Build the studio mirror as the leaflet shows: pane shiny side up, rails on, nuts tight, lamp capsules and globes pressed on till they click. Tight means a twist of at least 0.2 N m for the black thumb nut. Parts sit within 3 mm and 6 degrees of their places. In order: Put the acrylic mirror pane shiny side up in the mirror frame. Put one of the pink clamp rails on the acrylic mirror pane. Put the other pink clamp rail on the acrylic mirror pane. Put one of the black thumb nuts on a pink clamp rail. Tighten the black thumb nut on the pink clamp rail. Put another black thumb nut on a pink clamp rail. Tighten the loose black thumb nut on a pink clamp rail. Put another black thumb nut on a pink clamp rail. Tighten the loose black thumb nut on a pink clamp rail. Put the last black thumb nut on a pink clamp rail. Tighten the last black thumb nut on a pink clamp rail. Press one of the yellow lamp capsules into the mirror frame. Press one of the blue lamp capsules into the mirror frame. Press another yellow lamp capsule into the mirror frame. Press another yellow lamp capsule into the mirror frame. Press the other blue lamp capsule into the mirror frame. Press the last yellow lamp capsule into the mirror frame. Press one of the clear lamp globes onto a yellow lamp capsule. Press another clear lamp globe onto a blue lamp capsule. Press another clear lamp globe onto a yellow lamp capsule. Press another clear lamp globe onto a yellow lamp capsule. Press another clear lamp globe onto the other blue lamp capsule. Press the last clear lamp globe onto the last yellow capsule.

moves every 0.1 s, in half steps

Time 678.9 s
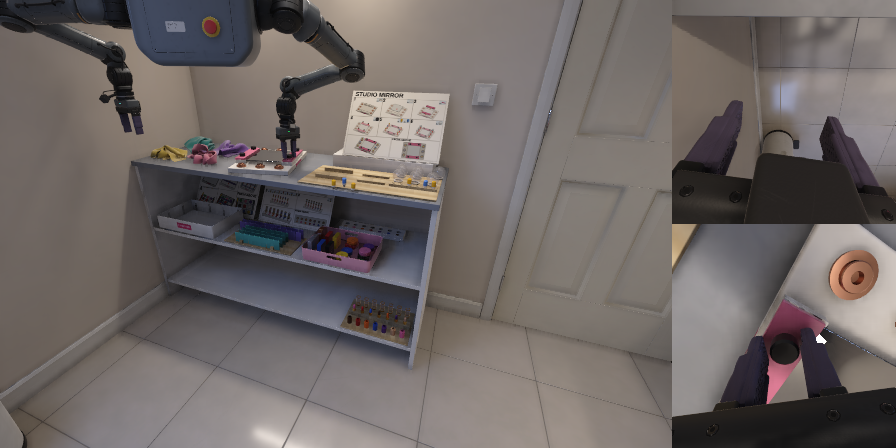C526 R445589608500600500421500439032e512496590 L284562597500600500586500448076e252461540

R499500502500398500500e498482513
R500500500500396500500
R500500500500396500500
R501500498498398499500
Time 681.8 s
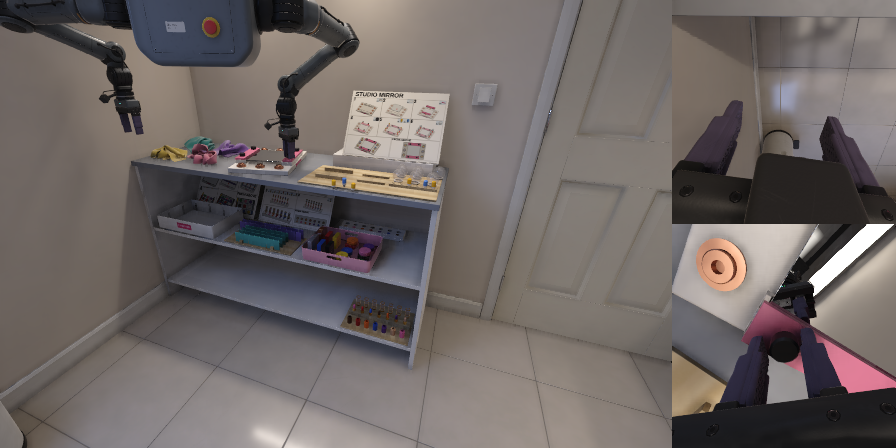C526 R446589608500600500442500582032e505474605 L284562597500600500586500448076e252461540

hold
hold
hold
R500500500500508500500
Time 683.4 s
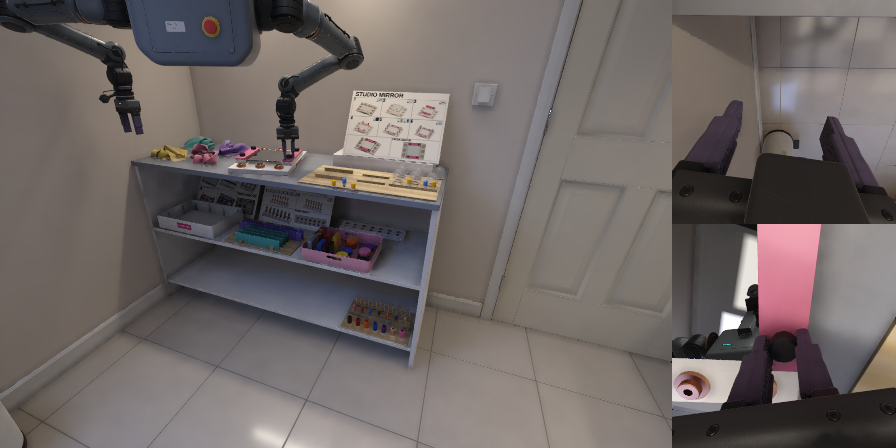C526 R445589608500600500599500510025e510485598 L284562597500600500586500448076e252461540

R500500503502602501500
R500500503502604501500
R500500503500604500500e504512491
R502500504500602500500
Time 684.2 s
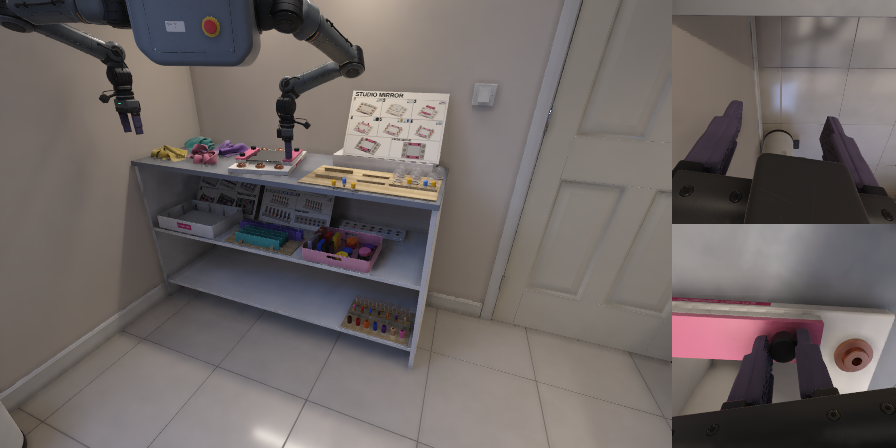C526 R445589608500600500501500400025e512492593 L284562597500600500586500448076e252461540

R502500501501604498500
R503500500501602498500
R503500500500602500500
R503500500500602500500e503508492
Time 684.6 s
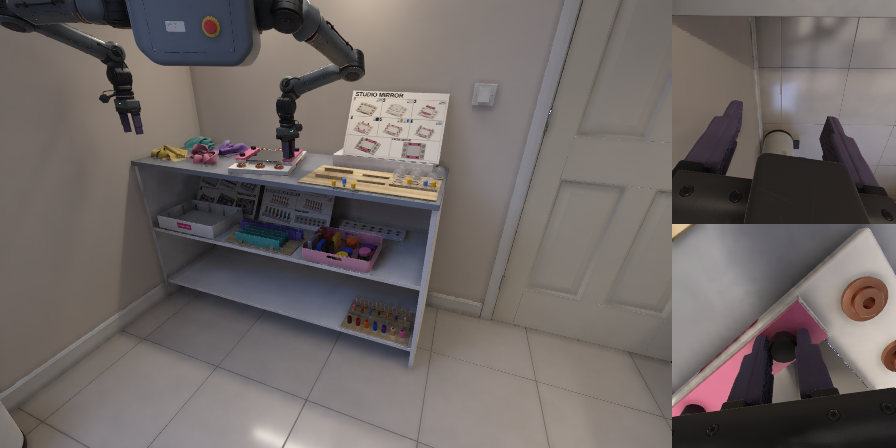C526 R445589608500600500430500429025e512495591 L284562597500600500586500448076e252461540

R503500500500602500500
R501500498501602498500
R501500498501604498500
R501500498500596500500
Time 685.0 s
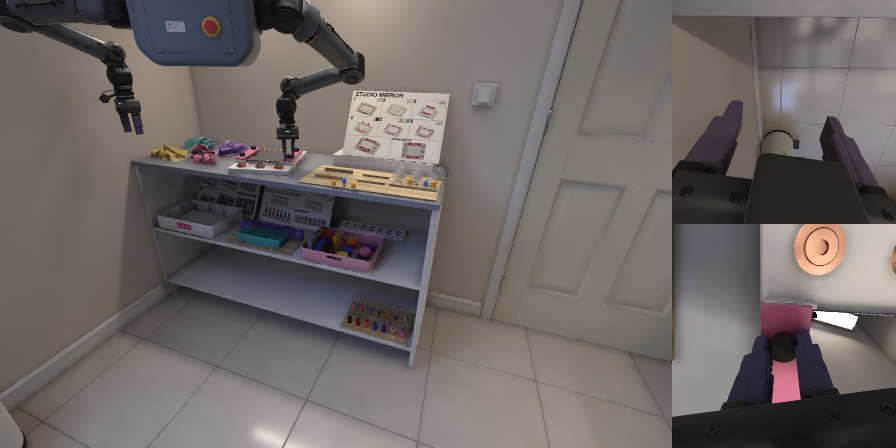C526 R445589608500600500401500489025e512497589 L284562597500600500586500448076e252461540

R501500498500558500500
R501500498500520500500
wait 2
R501500498500500500510
R501500498500500500508
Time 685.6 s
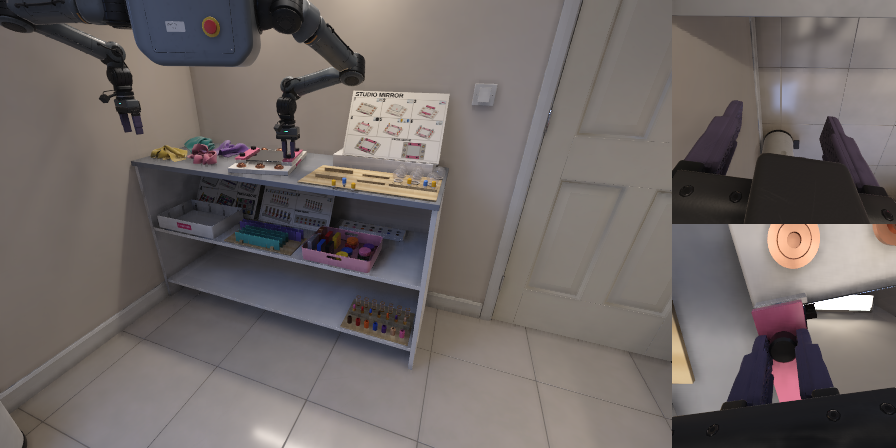C526 R445589608500600500401500516025e513499588 L284562597500600500586500448076e252461540

hold
hold
hold
R497500500
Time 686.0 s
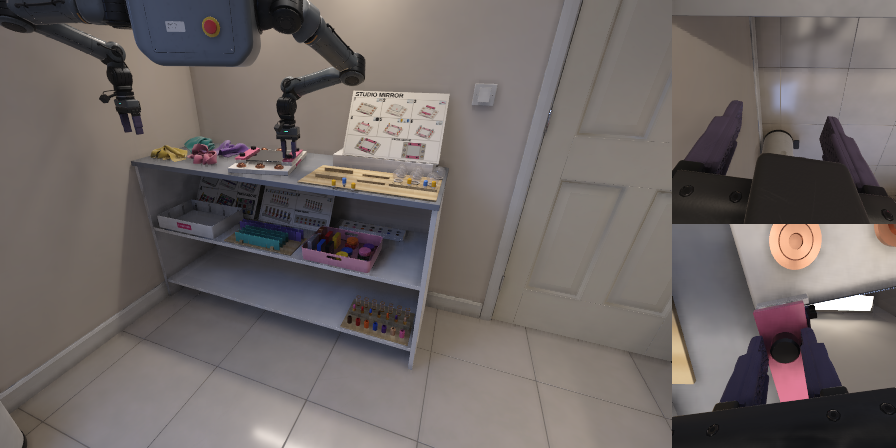C526 R446589608500600500401500516033e513499588 L284562597500600500586500448076e252461540

R497500500500476500500
R500500500500434500500e498488510
R502500501500406500500
R502498501500400500500
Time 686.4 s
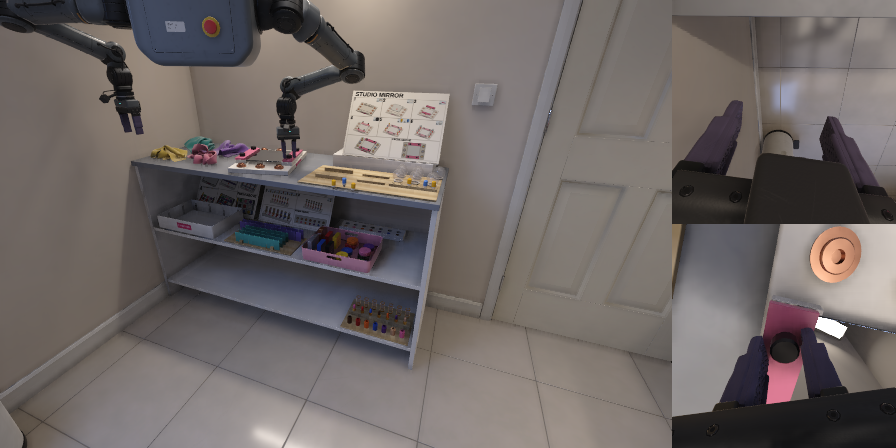C526 R446589608500600500407500464033e512497589 L285562597500600500586500448076e252461540

R498500499500398500500
R498500499500398500500e498484513
R500500500500398500500
R502500501500398500500
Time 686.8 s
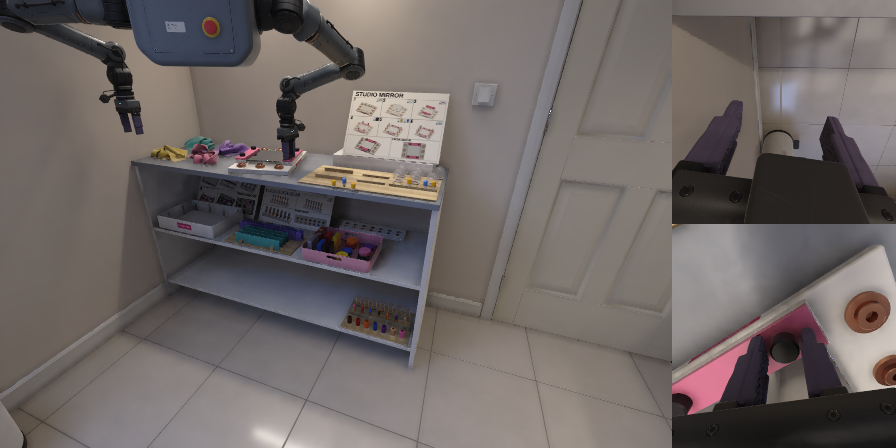C526 R445589608500600500459500409033e512494592 L284562597500600500586500448076e252461540

R500500500498398499500
R500498500500396500500
R500500500500398500500e499482512
R501500498500398500500
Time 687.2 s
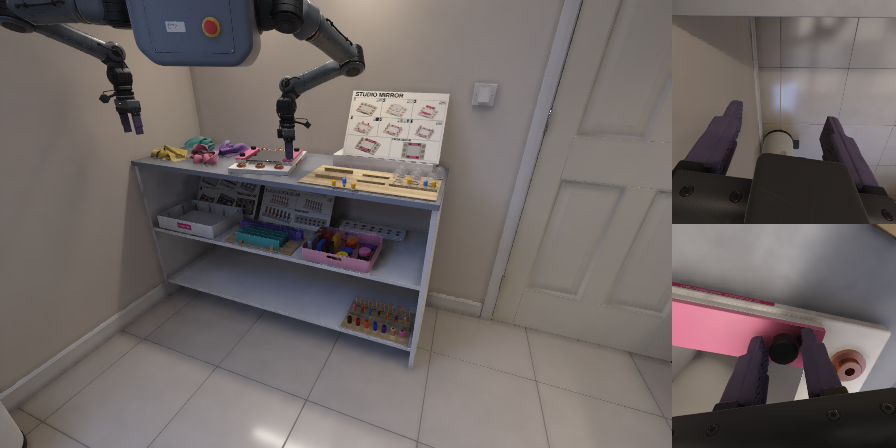C526 R446589608500600500525500403033e512491594 L285562597500600500586500448076e252461540

R499500502500398500500
R500500500500398500500
R500500500500396500500e496482512
R500500500500398500500
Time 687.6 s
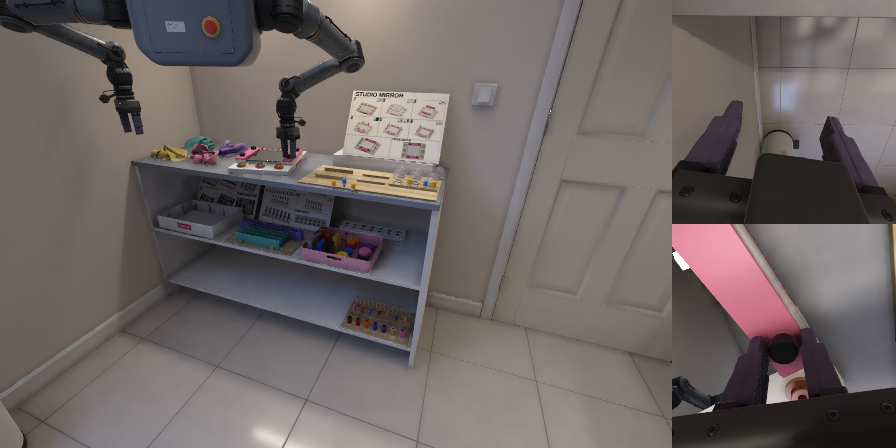C526 R446589608500600500591500459033e511487596 L285562597500600500586500448076e252461540

R500500500500398500500
R501500498500398500500
R500498500500398500500e492480514
R500500500500398500500
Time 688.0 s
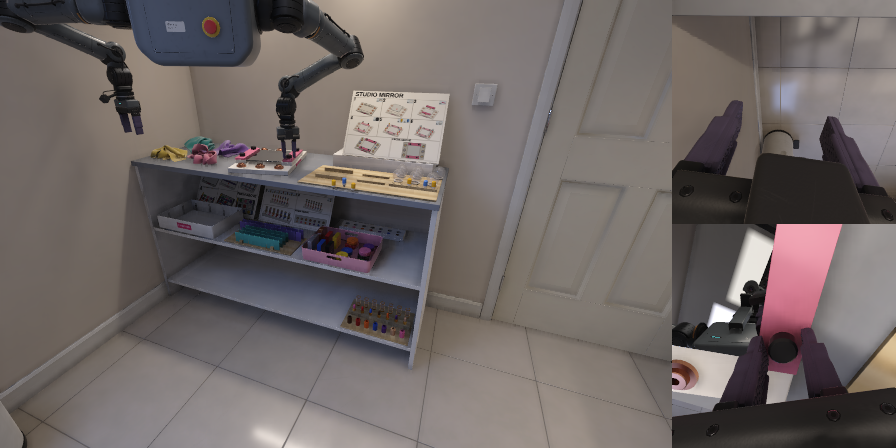C526 R445589608500600500594500534033e510484599 L284562597500600500586500448076e252461540

R499500502500398500500
R500500500498398499500
R500500500500398500500
R500500500499398502500e490476515
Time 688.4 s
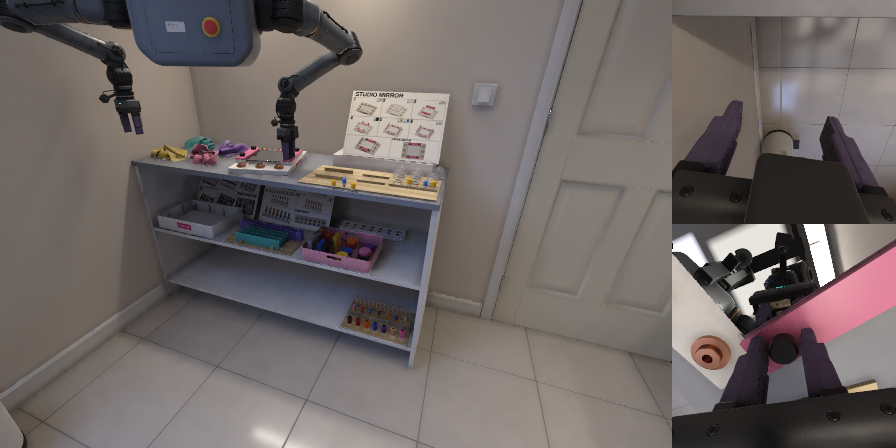C526 R445589608500600500551500586033e508480601 L284562597500600500586500448076e252461540

R503500500498396499500
R500498503500398500500
R498500499499398502500
R501500498500398500500
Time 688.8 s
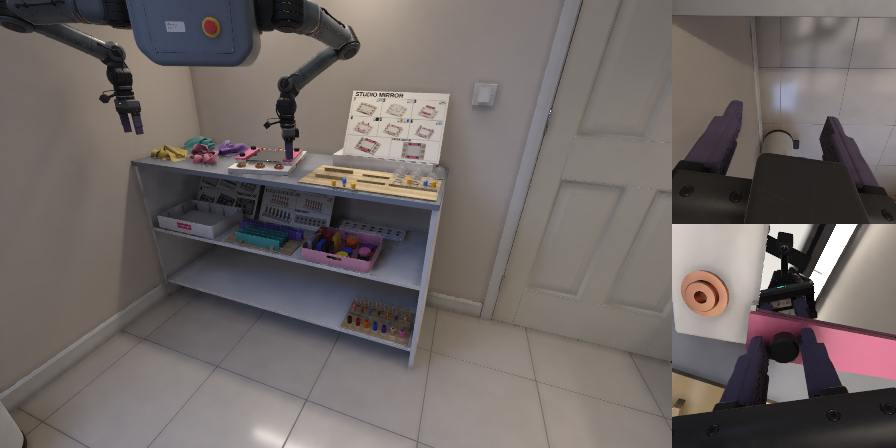C526 R446589608500600500466500594033e506476604 L285562597500600500586500448076e252461540

R499500502500420500500
R500500500500462500500
hold
hold
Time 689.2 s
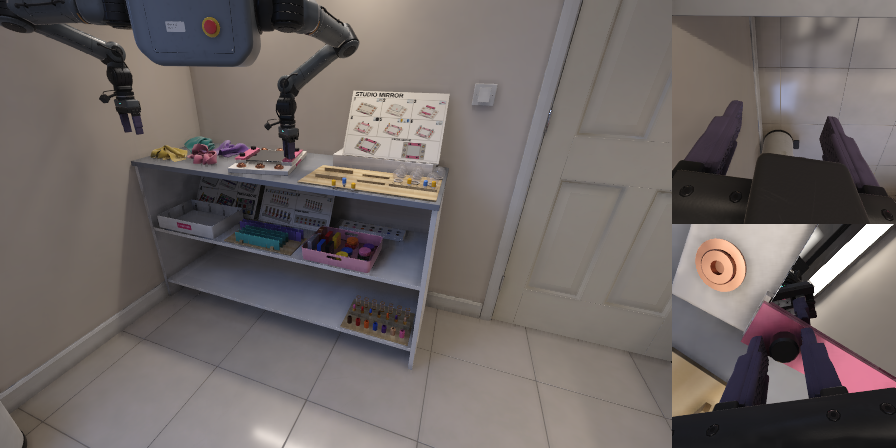C526 R446589608500600500443500582033e505474606 L284562597500600500586500448076e252461540

R500500500500500500467
hold
hold
hold
hold
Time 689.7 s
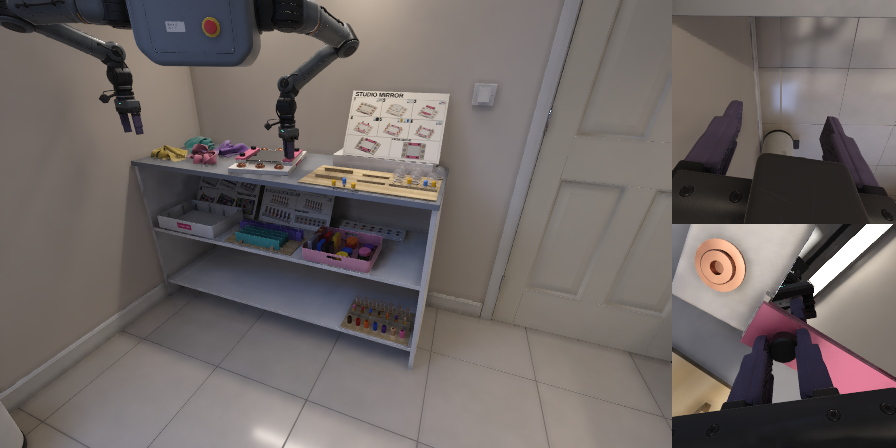C526 R446589608500600500442500582025e505474606 L284562597500600500586500448076e252461540

hold
R500500500500524500500
R500500500500566500500
R500500500500594500500e509514491
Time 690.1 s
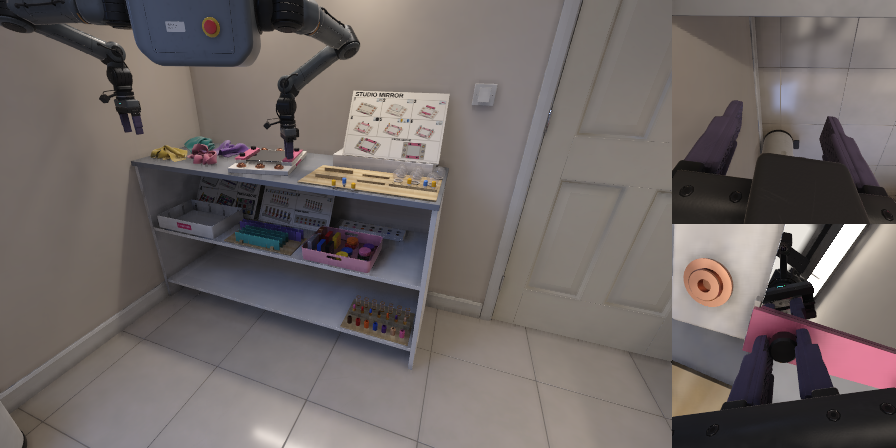C526 R446589608500600500472500596025e506475605 L284562597500600500586500448076e252461540

R500500500500602500500
R500500500500602500500
R499500502500602500500
R499500502500602500500
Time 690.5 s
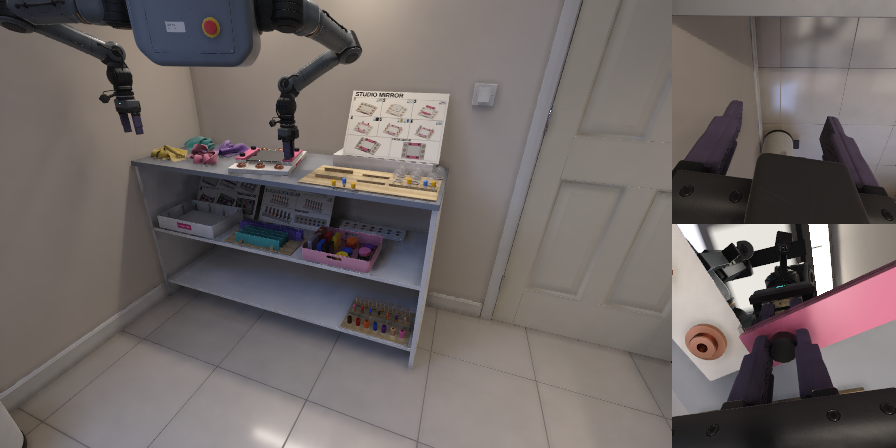C526 R446589608500600500539500592025e508479602 L284562597500600500586500448076e252461540

R499500502500602500500
R499500502500602500500e508514489
R499500502502602501500
R500500503502604501500
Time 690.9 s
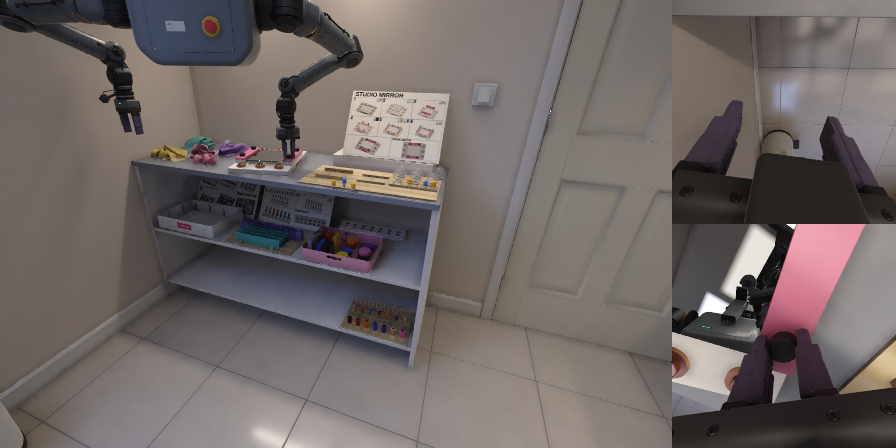C526 R445589608500600500596500529025e509483599 L284562597500600500586500448076e252461540

R500500503500604500500
R500500503500602500500e506512492
R500500503500602500500
R500500503500602500500
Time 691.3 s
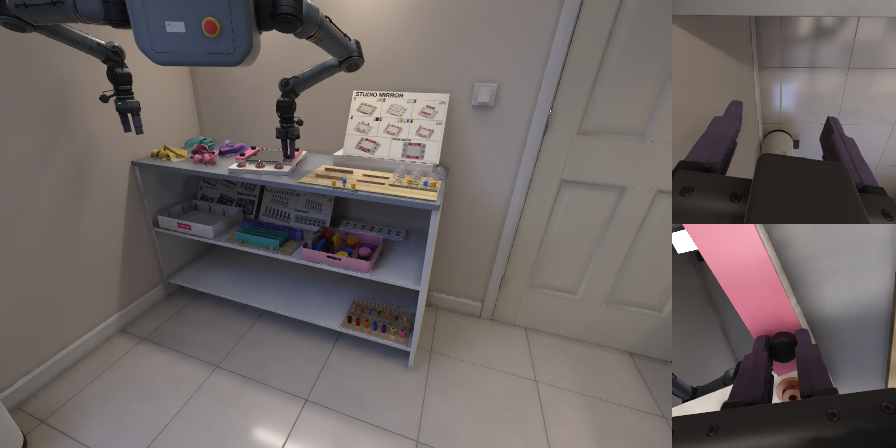C526 R445589608500600499588500453025e511487597 L284562597500600500586500448076e252461540

R500500503501602498500
R502500504501604498500
R503500502501604498500e504510491
R503500502501602498500
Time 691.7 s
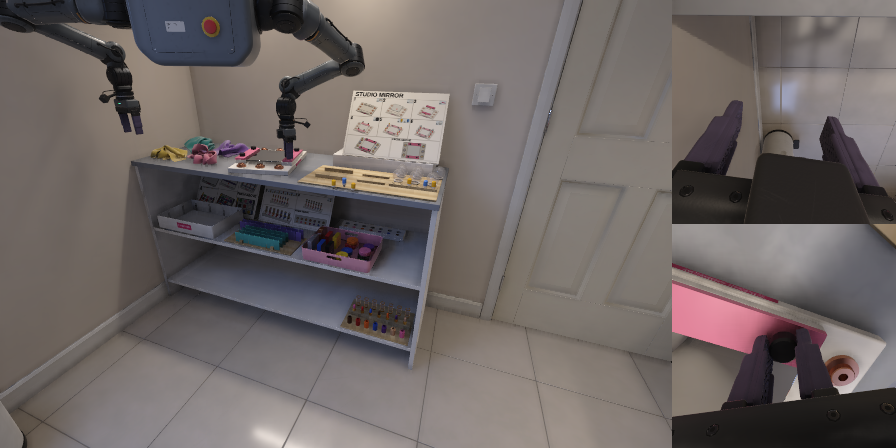C526 R445589608500600500529500404025e512490594 L284562597500600500586500448076e252461540

R502498501501602498500
R502498501501602498500
R502498501500602500500
R503498500500602500500e503508492
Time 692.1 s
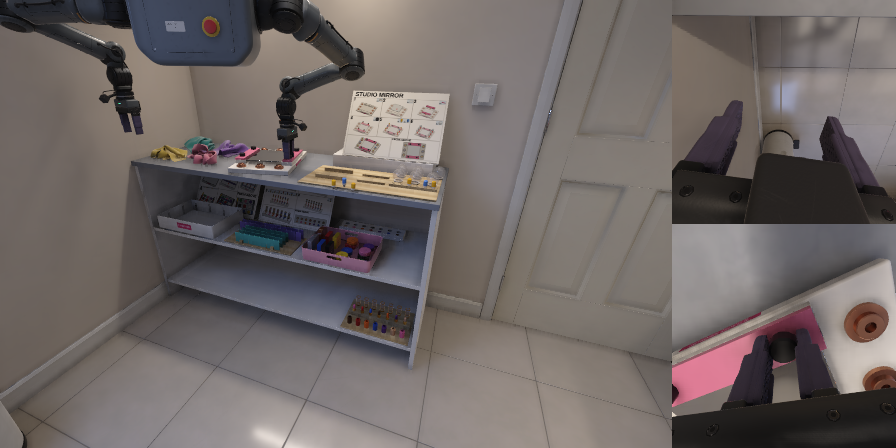C526 R445589608500600500454500411025e512494592 L284562597500600500586500448076e252461540

R503498500500602500500
R503498500500602500500
R503498500501602498500
R501498498500602500500
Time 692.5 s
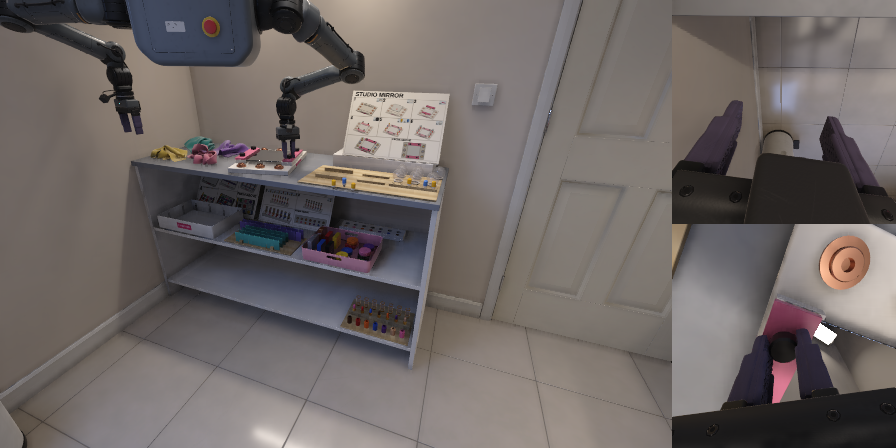C526 R445589608500600500405500469025e512497589 L284562597500600500586500448076e252461540

R501498498500604500500e500508493
R501498498500580500500
R501498498500538500500
hold
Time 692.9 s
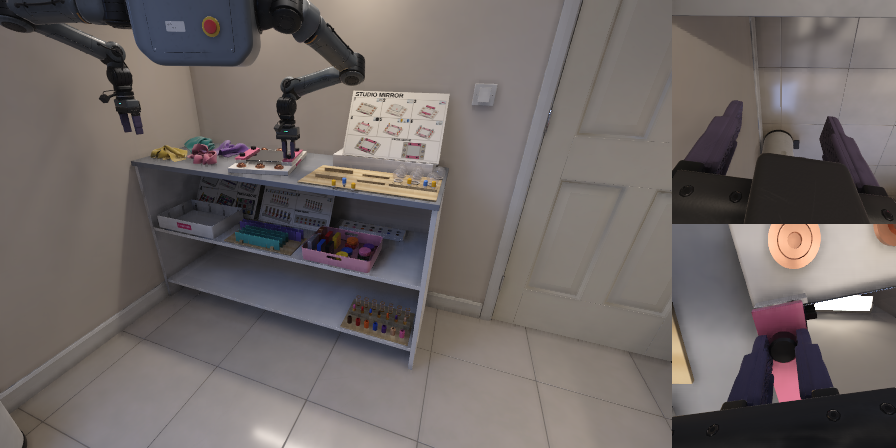C526 R445589608500600500401500516025e513498588 L284562597500600500586500448076e252461540

hold
R501498498500498500510
R501498498500498500508
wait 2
R500498500500500500500
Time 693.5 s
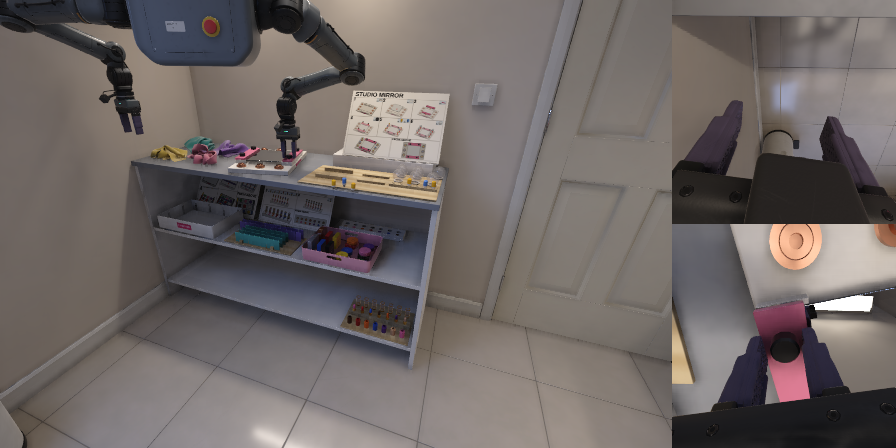C526 R446589608500600500401500515035e513498588 L284562597500600500586500448076e252461540

R497500500
R497500500500492500500
R500500500500454500500
R500500500500414500500e500478517
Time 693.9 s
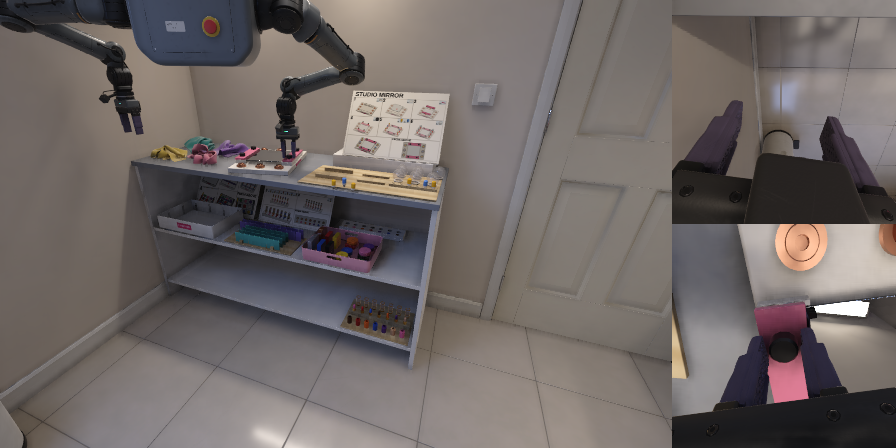C526 R445589608500600500400500500033e512498588 L284562597500600500586500448076e252461540

R500500500500396500500e497468525
R500500500500392500500
R500500500500392500500
R501500498500392500500e495482514
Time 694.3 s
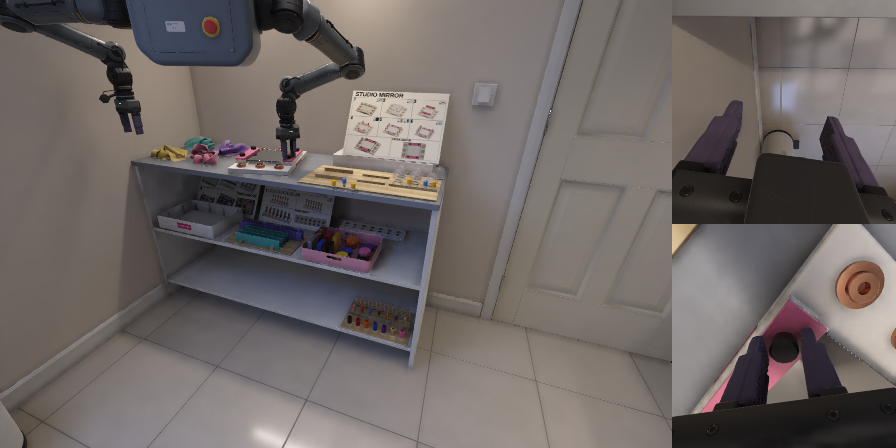C526 R445589608500600500431500428033e512493592 L284562597500600500586500448076e252461540

R500498500500392500500
R500498500500392500500
R500500500500394500500
R500500500500394500500e495482514
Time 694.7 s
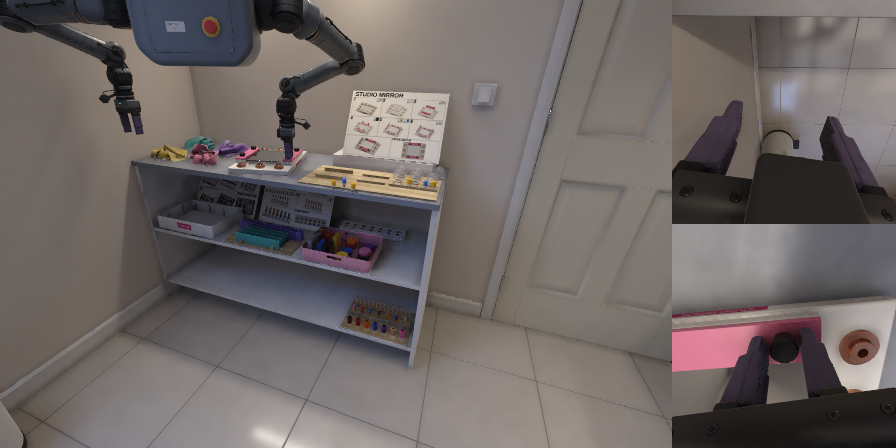C526 R445589608500600500505500400033e512489595 L284562597500600500586500448076e252461540

R500500500500392500500
R500500500500392500500
R500500500500392500500
R500500500500392500500
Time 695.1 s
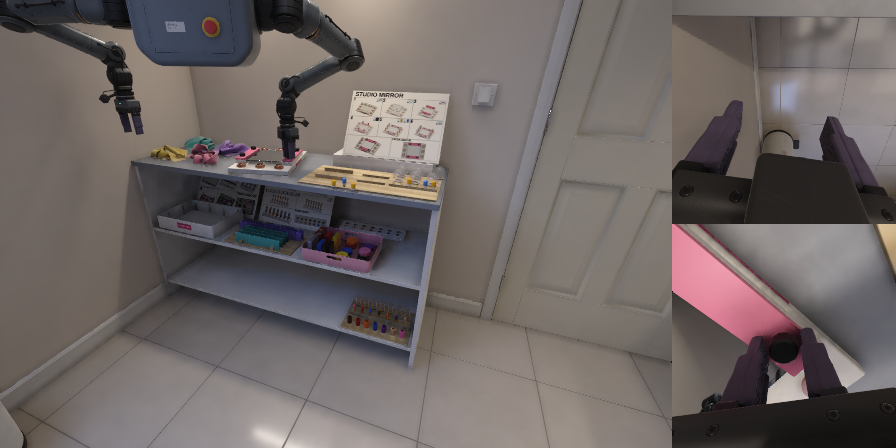C526 R445589608500600500577500436033e511486597 L284562597500600500586500448076e252461540

R500500500500392500500
R500500500500392500500
R500500500500392500500
R500500500500392500500
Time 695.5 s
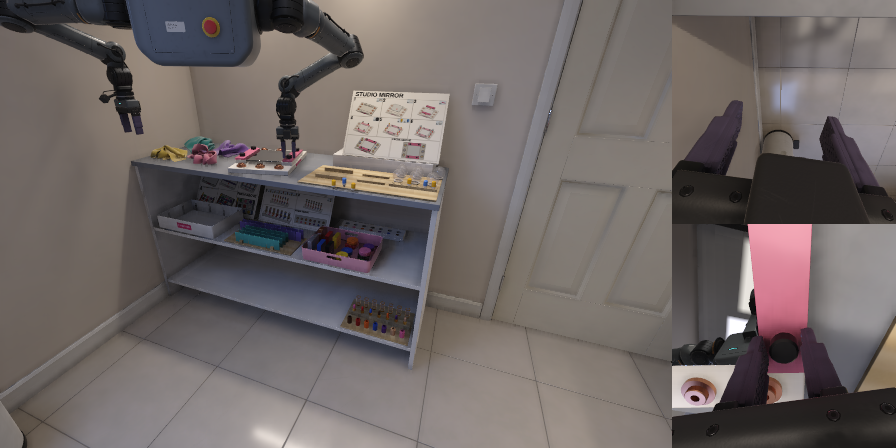C526 R445589608500600500600500503033e509483600 L284562597500600500586500448076e252461540

R500500500500392500500
R500500500500392500500e490478515
R500498500500392500500
R500498503500394500500
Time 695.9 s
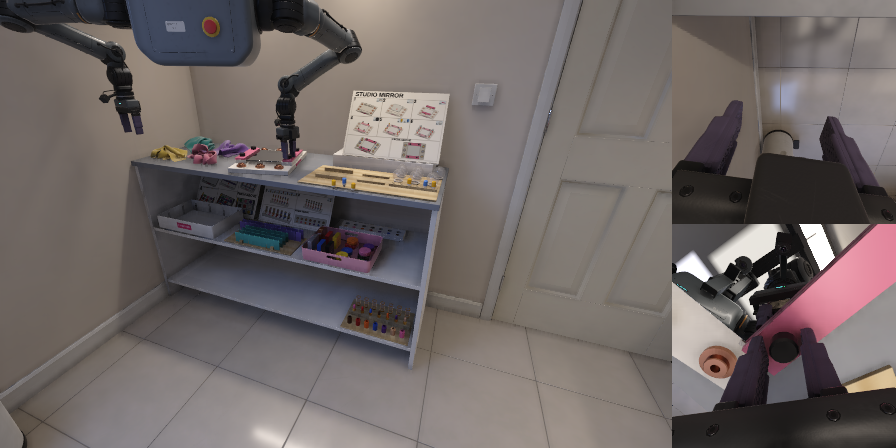C526 R445589608500600500566500575033e507478602 L284562597500600500586500448076e252461540

R500500500500392500500
R500500500500392500500e487476515
R501500498498394499500
R500500500500392500500e489488509
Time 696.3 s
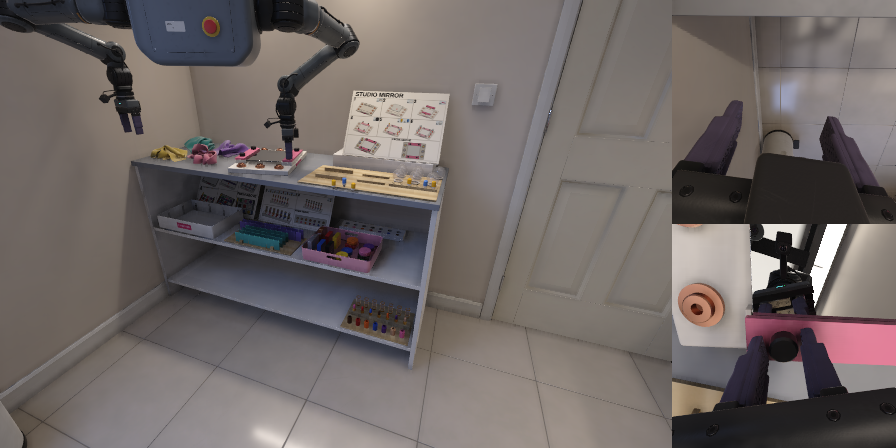C526 R445589608500600500490500599033e504474606 L284562597500600500586500448076e252461540

R500500500499392502500
R501500498498400499500
R499498502500438500500
hold
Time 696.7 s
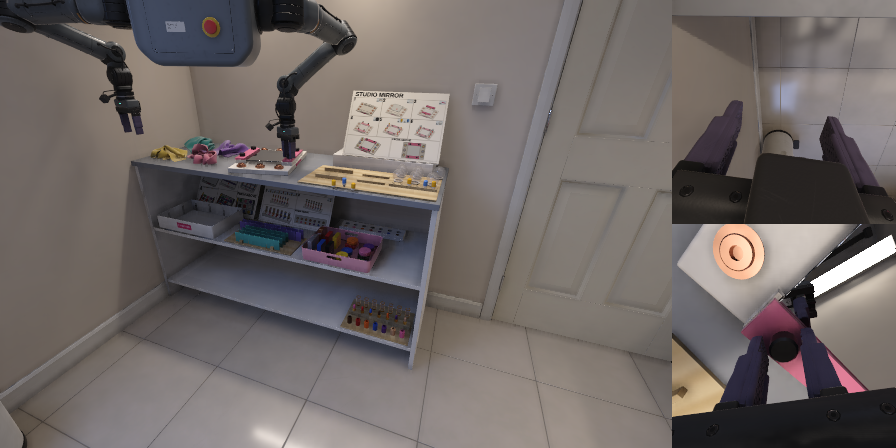C526 R445589608500600500423500564033e502471607 L284562598500600500586500448076e252461540

hold
R502500501500500500467
hold
hold
hold
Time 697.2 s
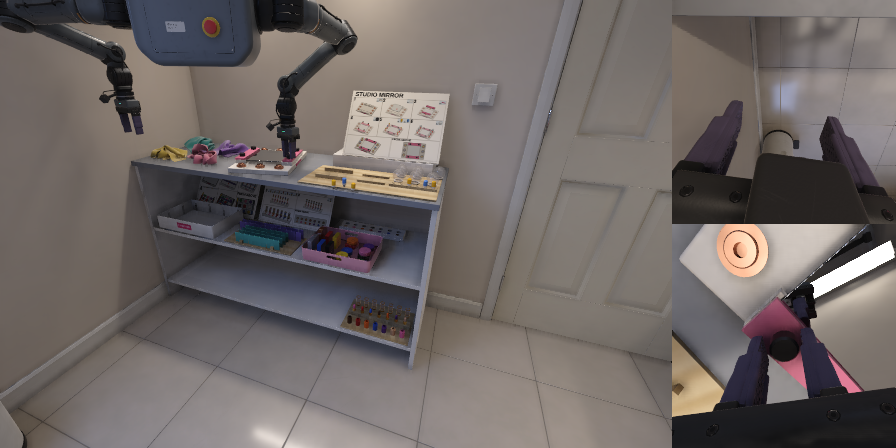C526 R446589608500600500422500563033e503471607 L284562597500600500586500448076e252461540

hold
hold
R500500500500508500500
R500500500500544500500
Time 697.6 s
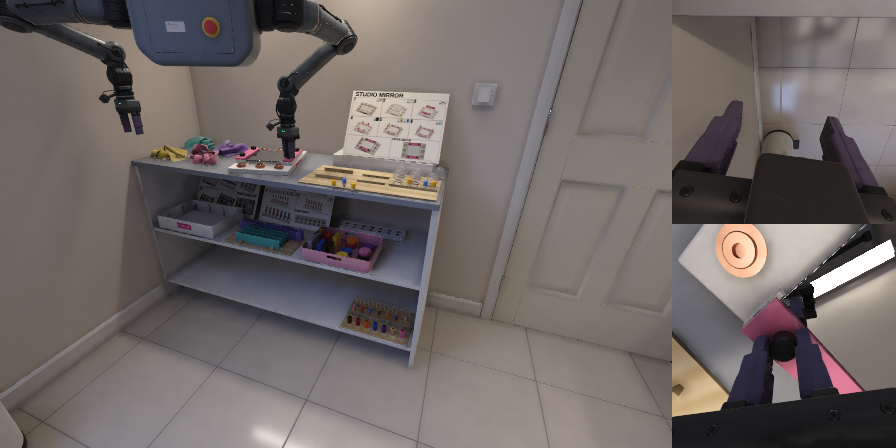C526 R445589608500600500424500564025e503471607 L284562597500600500586500448076e252461540

R500502500500582500500
R500502500500598500500
R500502500500600500500
R500502500500602500500e510516490
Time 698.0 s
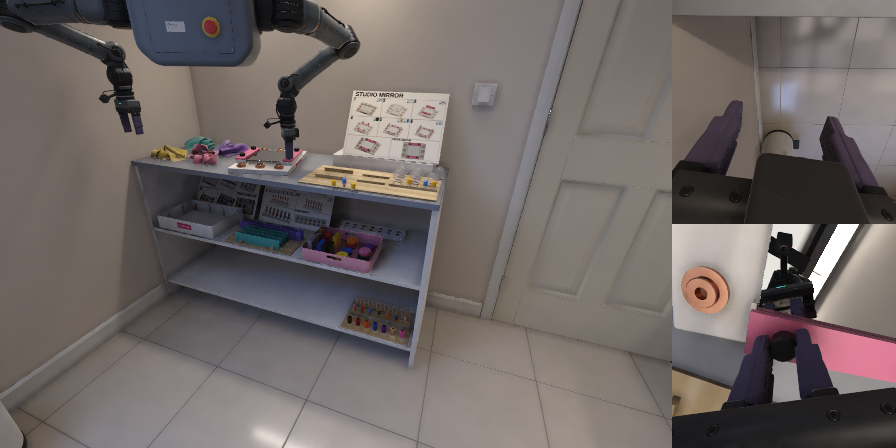C526 R446589608500600500472500596025e506476604 L284562597500600500586500448076e252461540

R500500500500604500500
R499500502500602500500
R499500502500602500500
R499500502500602500500
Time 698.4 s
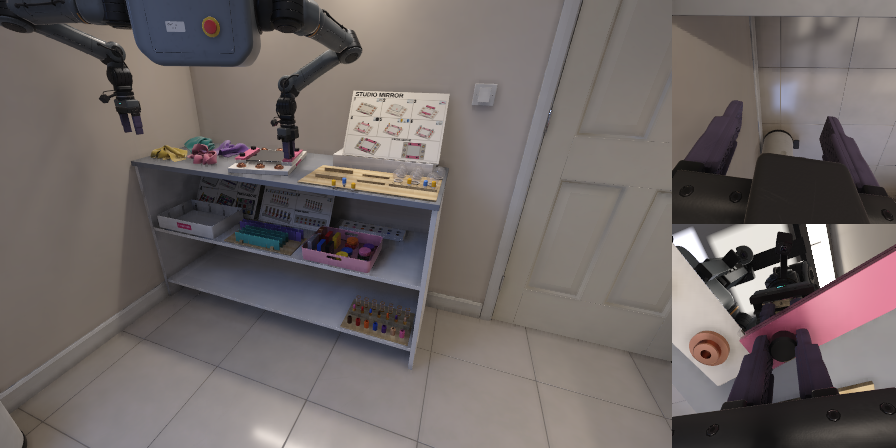C526 R446589608500600500556500583025e508480602 L285562597500600500586500448076e252461540

R499500502500602500500
R499500502500602500500e504514491
R500500503500602500500
R500500503500602500500
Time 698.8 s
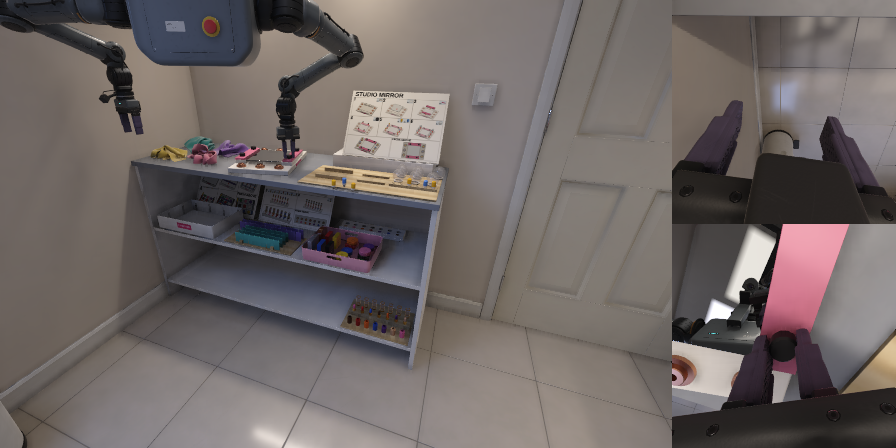C526 R445589608500600500598500520025e510483599 L284562597500600500586500448076e252461540

R500500503500602500500
R500500503501602498500
R500500503501602498500e502512494
R500500503501602498500
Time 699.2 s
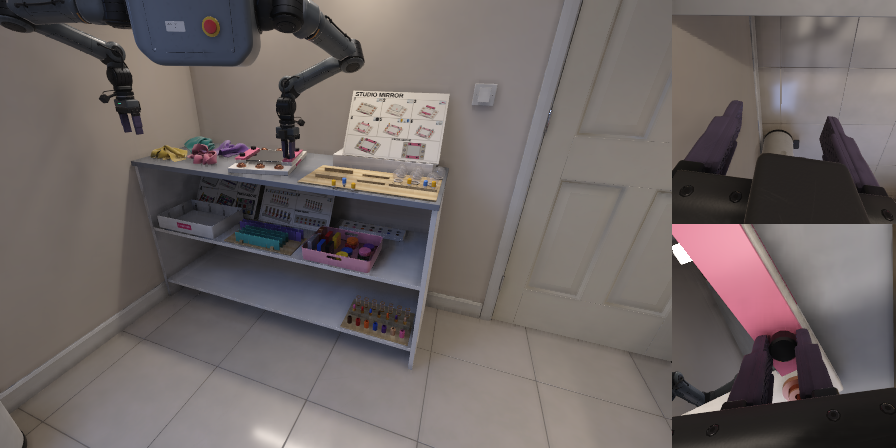C526 R445589608500600500588500453025e511487596 L284562597500600500586500448076e252461540

R502500504501602498500
R502500501500604500500
R500500500500606500500
R498500499500604500500e500512493
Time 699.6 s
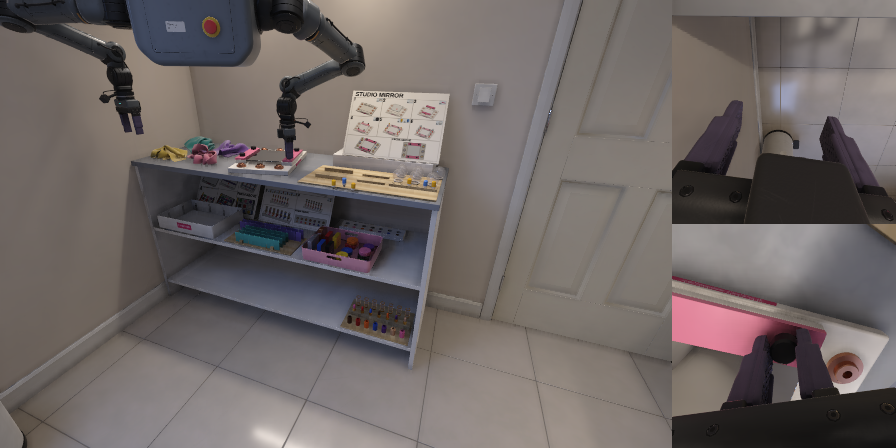C526 R446589608500600500531500405025e512491594 L285562597500600500586500448076e252461540

R499500502500604500500
R500500500500604500500
R500500500500604500500
R499500502500604500500
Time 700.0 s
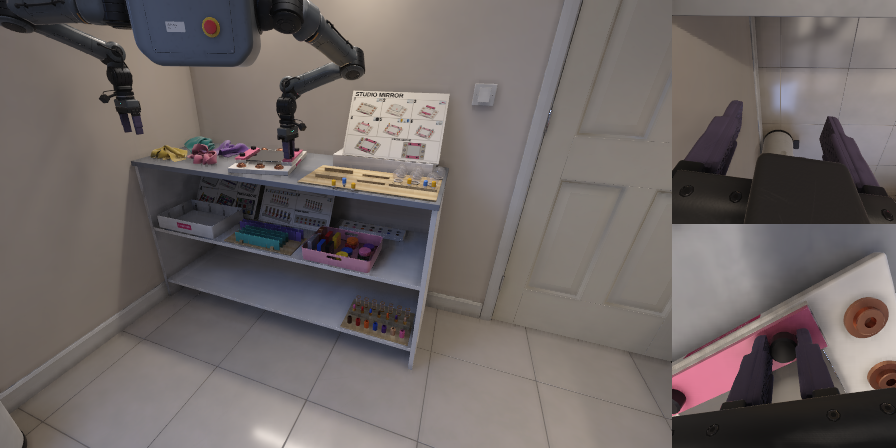C526 R445589608500600500456500410025e512494591 L284562597500600500586500448076e252461540

R499500502500598500500e500510493
R502500501500562500500
hold
hold
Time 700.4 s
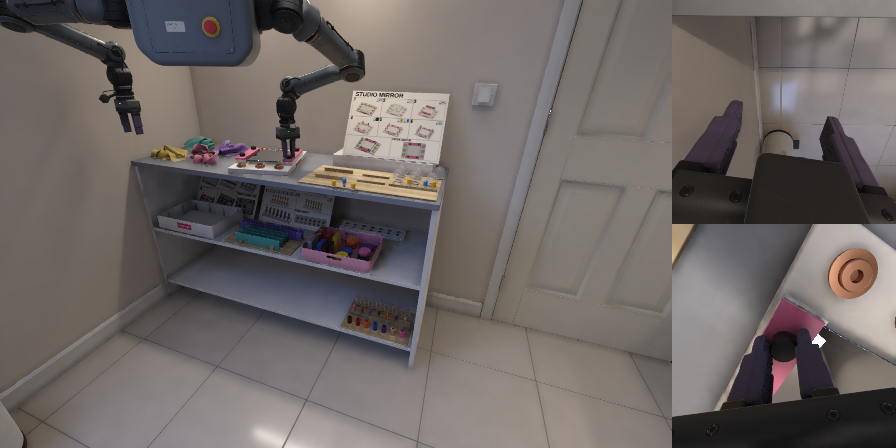C526 R445589608500600500415500447025e512495590 L284562597500600500586500448076e252461540

hold
R500500500500502500513
hold
hold
hold
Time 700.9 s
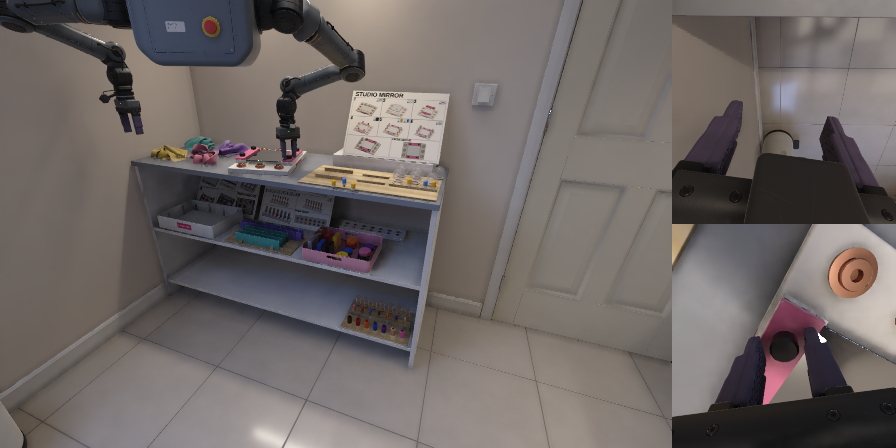C526 R445589608500600500415500448038e513495590 L284562597500600500586500448076e252461540

hold
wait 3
R502480501e500482510
R504460498e506460519
R517444493500498500500e518442515
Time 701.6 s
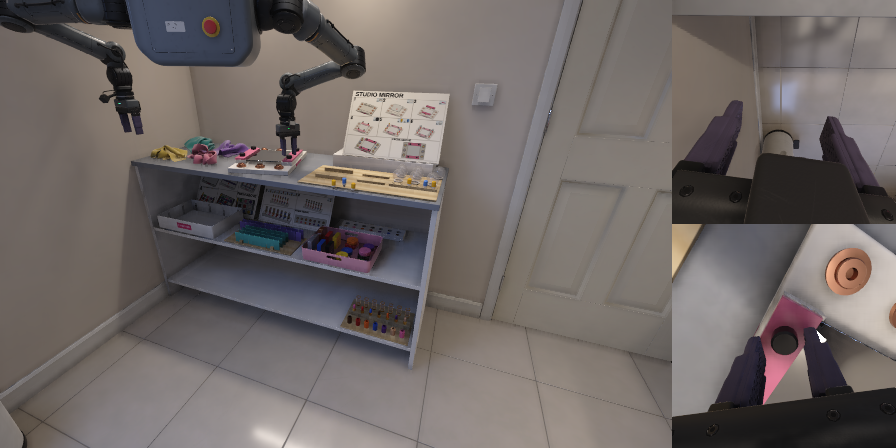C526 R446584608500600500414500448038e513491592 L284562597500600500586500448076e252461540

R535442481500496500491e533436499
R557460471500496500500e551448470
R572482460498494499500
R582496450498492499500
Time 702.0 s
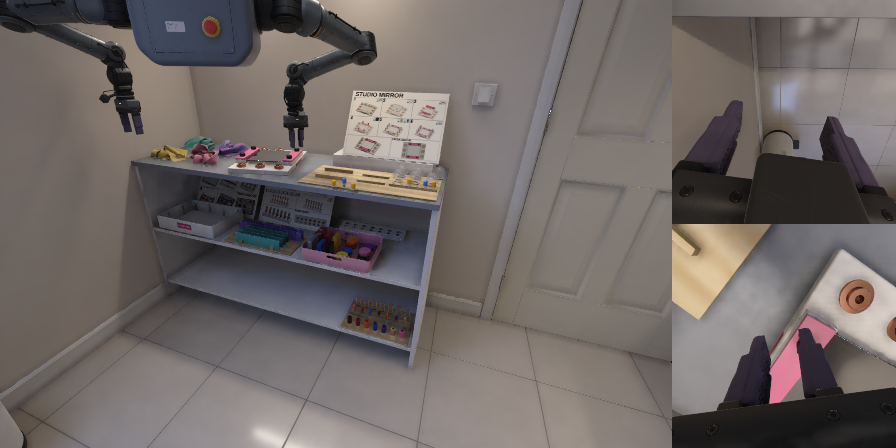C526 R457575602500600500416500445029e524480586 L284562597500600500586500448076e252461540

R585500442500490500500
R584500432500490500500
R581500427500490500500
R572500421500490500500
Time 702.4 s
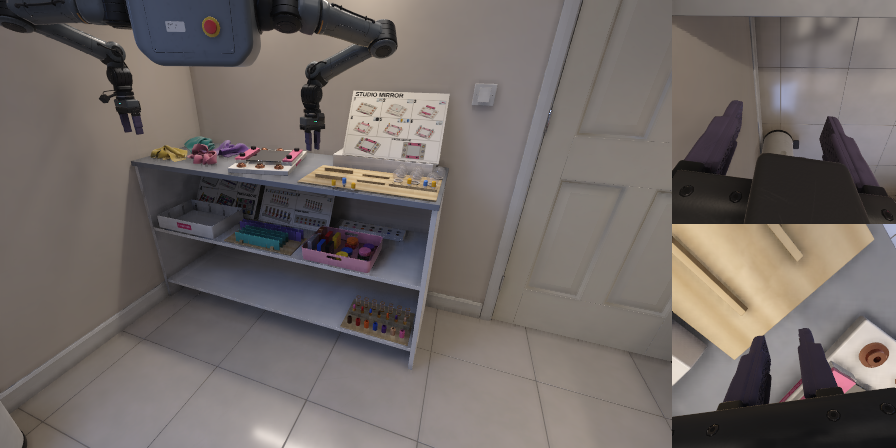C526 R476575588500600500421500439029e538474564 L284562597500600500586500448076e252461540

R564500416500490500500
R557502408500492500500
R550500405500492500500
R539500403499490502500
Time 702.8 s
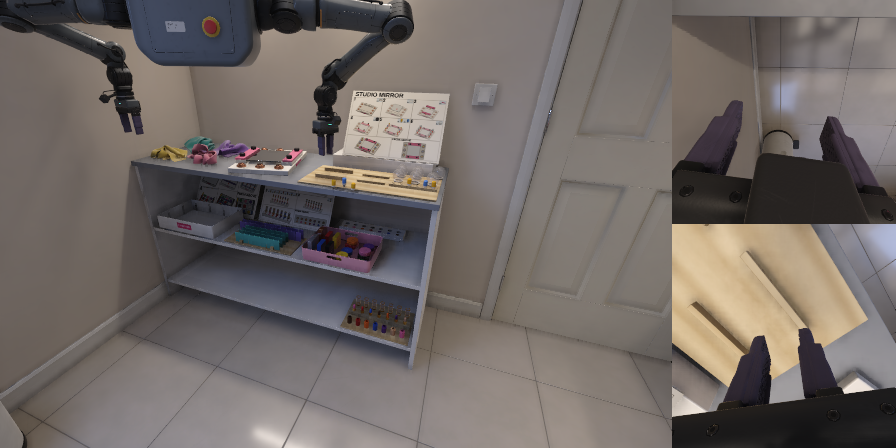C526 R489575568500600500425500434029e544463540 L285562597500600500586500448076e252461540

R531500407500490500500e500446407
R523500418500492500500
R517504431500494500500
R513512440500496500500
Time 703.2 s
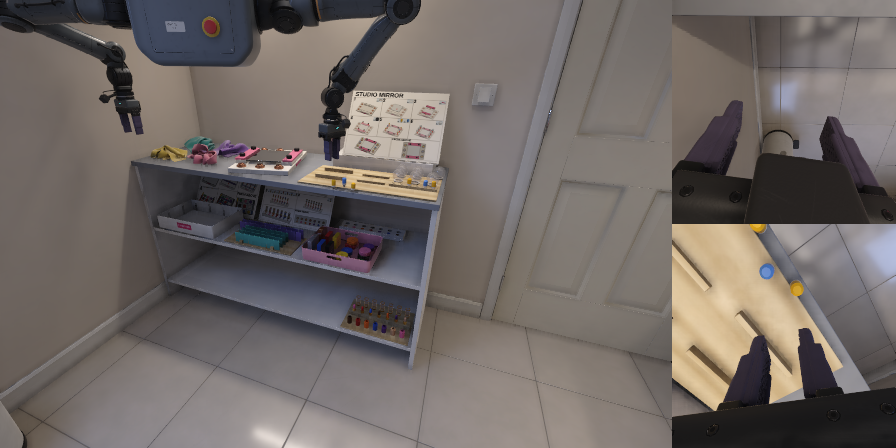C526 R495576550500600500429500429029e544453524 L284562597500600500586500448076e252461540

R510520448500496500500
R506524467
R505522486
R501514496
